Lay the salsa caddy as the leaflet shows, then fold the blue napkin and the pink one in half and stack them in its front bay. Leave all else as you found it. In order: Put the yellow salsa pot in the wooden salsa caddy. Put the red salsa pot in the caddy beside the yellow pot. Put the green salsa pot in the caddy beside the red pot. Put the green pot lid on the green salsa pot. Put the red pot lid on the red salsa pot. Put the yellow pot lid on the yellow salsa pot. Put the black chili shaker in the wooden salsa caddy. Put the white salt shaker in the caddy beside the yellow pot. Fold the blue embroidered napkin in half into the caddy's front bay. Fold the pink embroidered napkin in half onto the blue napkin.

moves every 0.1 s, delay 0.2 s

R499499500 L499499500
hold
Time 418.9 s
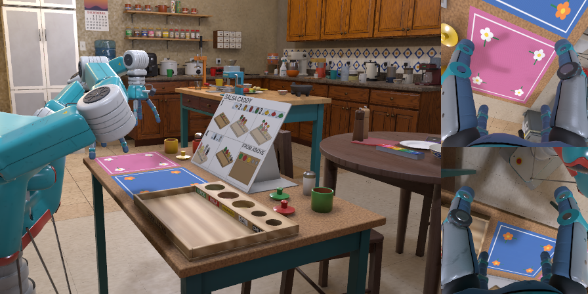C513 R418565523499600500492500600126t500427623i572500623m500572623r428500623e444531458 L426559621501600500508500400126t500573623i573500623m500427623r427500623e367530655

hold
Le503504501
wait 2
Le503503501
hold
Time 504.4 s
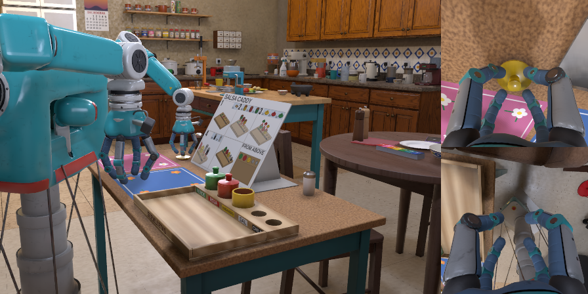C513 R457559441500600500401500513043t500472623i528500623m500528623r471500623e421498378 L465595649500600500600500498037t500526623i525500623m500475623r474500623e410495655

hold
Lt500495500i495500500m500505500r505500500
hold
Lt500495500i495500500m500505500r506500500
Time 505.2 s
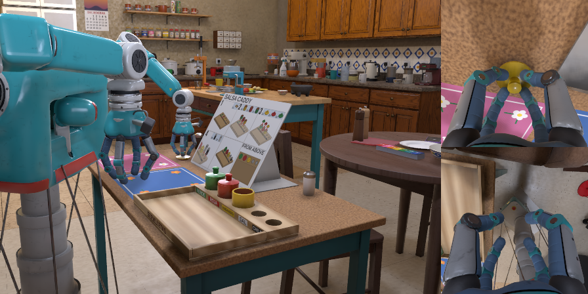C513 R457559441500600500401500513043t500472623i528500623m500528623r471500623e421498378 L465596649500600500600500498022t500518623i518500623m500482624r482500624e410495655

Lt500495500i494500500m500506500r506500500
Lt500495500i494500500m500506500r506500500
Lt500499499i498500499m500503499r503500499
Lt500495497i492500496m500509495r509500495
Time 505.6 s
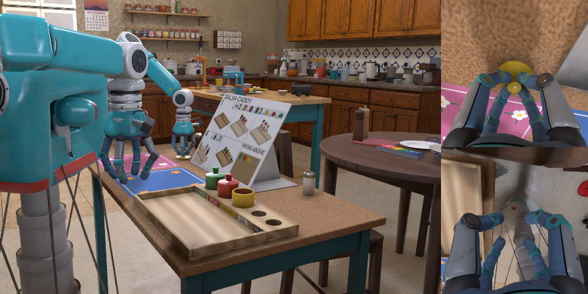C513 R457559441500600500401500513043t500472623i528500623m500528623r471500623e421498378 L465595649500600500600500498013t500513624i514500624m500486625r487500625e410495655

Lt500490494i486500492m500515491r515500491
Lt500488493i483500490m500518489r518500489
hold
L500495500t500489494
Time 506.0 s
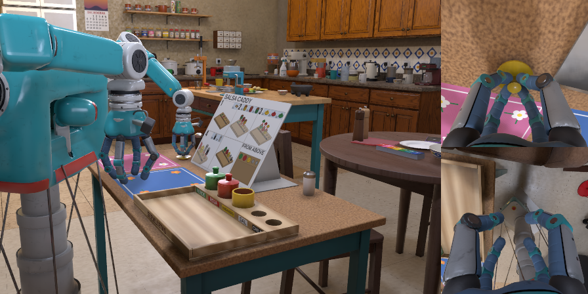C513 R457559441500600500401500513043t500472623i528500623m500528623r471500623e421498378 L465596649500600500600500498011t500512623i512500623m500488623r488500623e410495655

L500488500
L500478500
L499468500
L500459500
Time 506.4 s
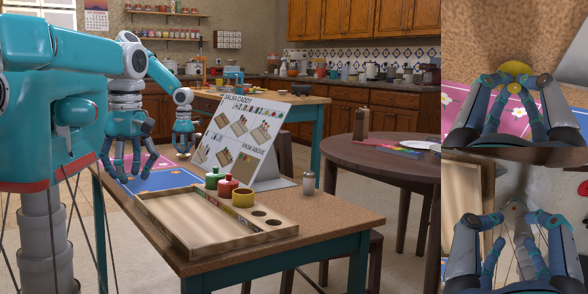C513 R458559441500600500401500513043t500472623i528500623m500528623r471500623e421498378 L465591649500600500600500498011t500512623i512500623m500488623r488500623e408493655

L501451499
L504454489e485490496
L509466472
L514481459499501500500
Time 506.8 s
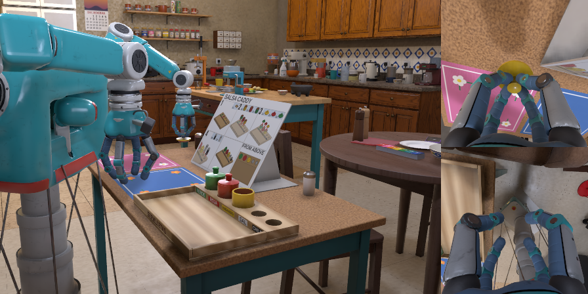C513 R457559441500600500401500513043t500472623i528500623m500528623r471500623e421498378 L466572647500600500600500498011t500512623i512500623m500488623r488500623e402486652

L517492453500502500500
L518498450500502500500
L517499449500502500500
L517499449500503500500
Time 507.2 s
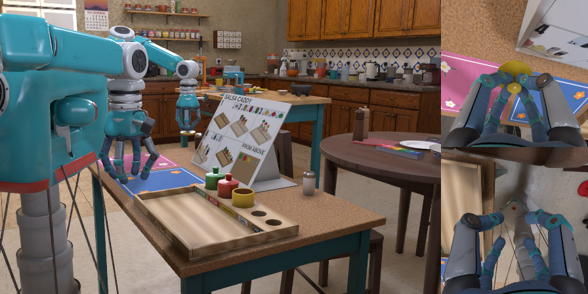C513 R457559441500600500401500513043t500472623i528500623m500528623r471500623e421498378 L473568628500600500600500496011t500512623i512500623m500488623r488500623e409492654

L518499449499503500500
L518499450499503500500
L517499450500503500500
L517499449500503500500e549526482
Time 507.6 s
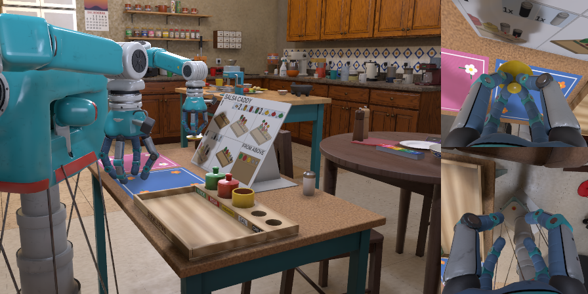C513 R457559441500600500401500513043t500472623i528500623m500528623r471500623e421498378 L481568606500600500600500491011t500512623i512500623m500488623r488500623e427505654

L517498449500503500500
L517498450500503500500
L517499450500503499500
L517499449500504499500
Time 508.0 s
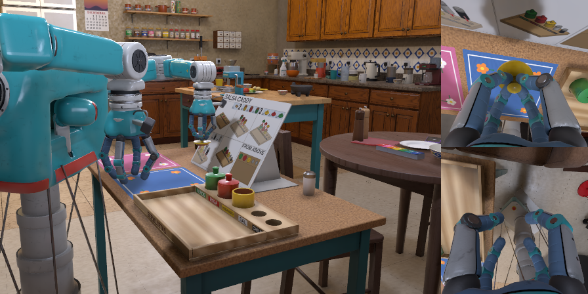C513 R458559441500600500401500513043t500472623i528500623m500528623r471500623e421498378 L488568584499600500599501487011t500512623i512500623m500488623r488500623e448516644

L517499449500504500500
L517499450500503500500
L517499450499503499500
L516499450499503499500
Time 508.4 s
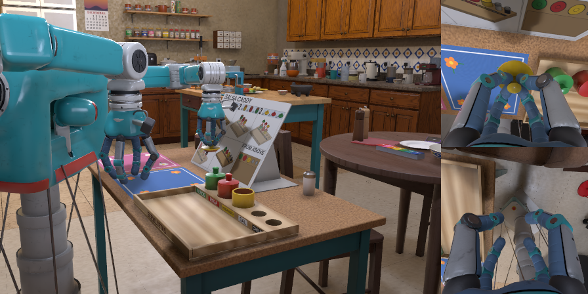C513 R458559441500600500401500513043t500472623i528500623m500528623r471500623e421498378 L496568562500600500598500482011t500512623i512500623m500488623r488500623e465522627

L516498449500503500500
L517498449500503500500
L517499449500503499500
L517499450500503499500
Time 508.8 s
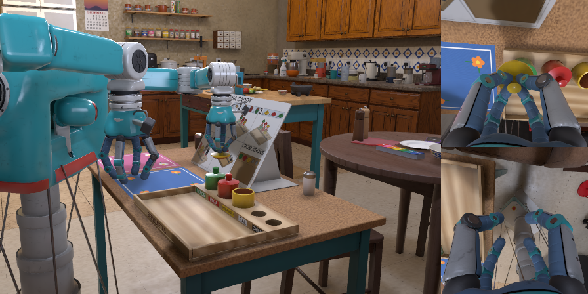C513 R458559441500600500401500513043t500472623i528500623m500528623r471500623e421498378 L504568540499600500597501478011t500512623i512500623m500488623r488500623e476523606

L517498450499503499500
L517498450499503500500
L517499450
L515503456500501499500
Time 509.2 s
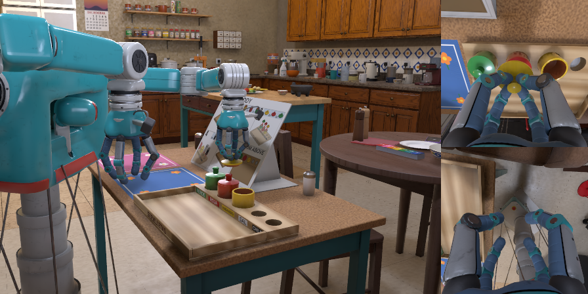C513 R458559441500600500401500513043t500472623i528500623m500528623r471500623e421498378 L512568518499600500596501473011t500512623i512500623m500488623r488500623e480522583

L511512467
L506517480
L503516491
L501511498
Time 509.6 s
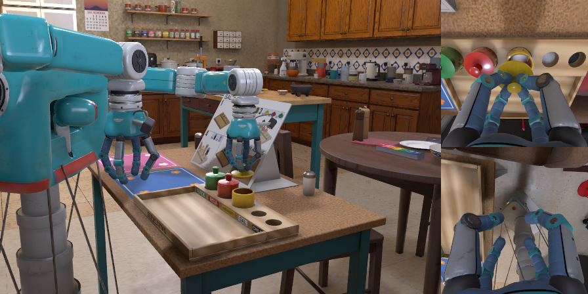C513 R458559441500600500401500513043t500472623i528500623m500528623r471500623e421498378 L517573503500600500596500472011t500512623i512500623m500488623r488500623e478523564

hold
hold
hold
hold
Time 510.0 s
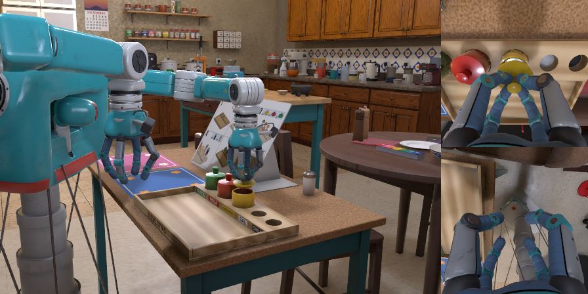C513 R458559441500600500401500513043t500472623i528500623m500528623r471500623e421498378 L517576503500600500596500472011t500512623i512500623m500488623r488500623e478525564

L498503500
L498507500
L499508500500501500500
L499506500
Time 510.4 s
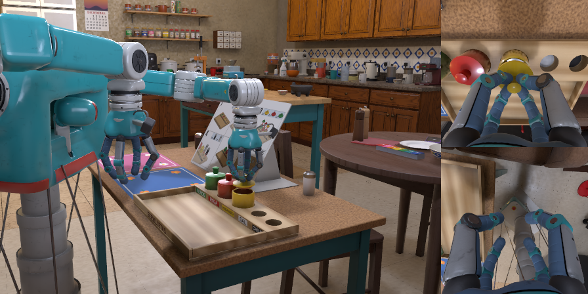C513 R458559441500600500401500513043t500472623i528500623m500528623r471500623e421498378 L517578503500600500596500472011t500512623i512500623m500488623r488500623e478526564

L499506500
L499505500
L499503500
hold
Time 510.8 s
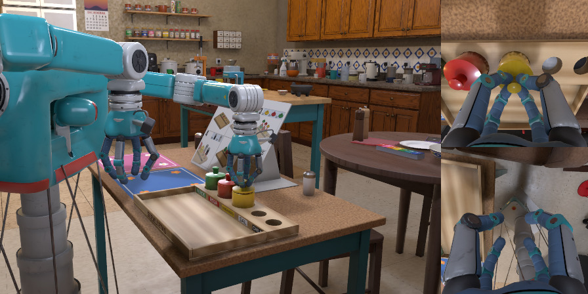C513 R458559441500600500401500513043t500472623i528500623m500528623r471500623e421498378 L517581503500600500596500471011t500512623i512500623m500488623r488500623e477527563

hold
Lt500492496i488501493m500513493r513501493
Lt500497499i496500498m500505498r505500498
Lt500501500i501500500m500499500r499500500
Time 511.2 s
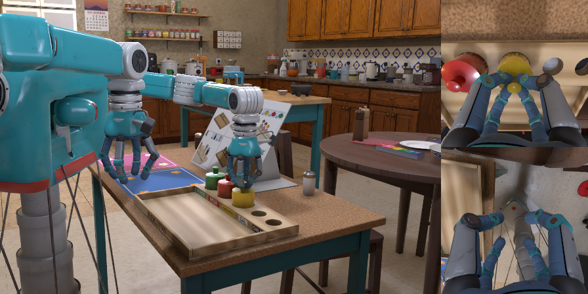C513 R458559441500600500401500513043t500472623i528500623m500528623r471500623e421498378 L517581503500600500596500472011t500512623i512500623m500488623r488500623e477527563

Lt500502500i502500500m500498500r498500500
Lt500503500i503500500m500497500r497500500
Lt500504500i504500500m500496500r496500500
Lt500512500i511500500m500488500r488500500
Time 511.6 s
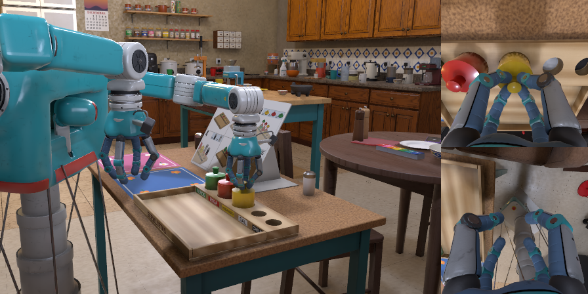C513 R458559441500600500401500513043t500472623i528500623m500528623r471500623e421498378 L517581502500600500596500471016t500515623i515500623m500486624r486500624e477527563

Lt500519500i519500500m500481500r481500500
hold
hold
hold
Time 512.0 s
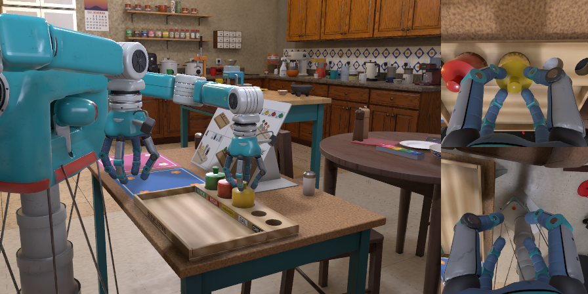C513 R458559441500600500401500513043t500472623i528500623m500528623r471500623e421498378 L517581503500600500596500471048t500532623i530500623m500470624r471500624e477527563

hold
L499497500
L499489500
L499480502
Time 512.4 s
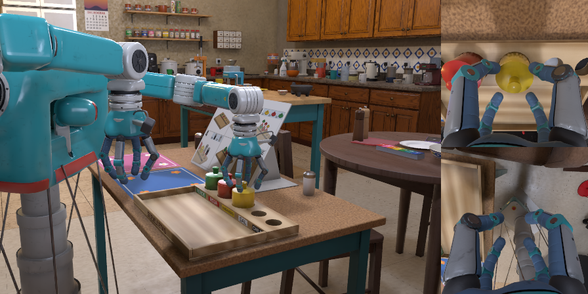C513 R458559441500600500401500513043t500472623i528500623m500528623r471500623e421498378 L517581503500600500596500472056t500535623i535500623m500466624r466500624e477527563

L494478513
L487482526
R499498501 L481488540
L477494548
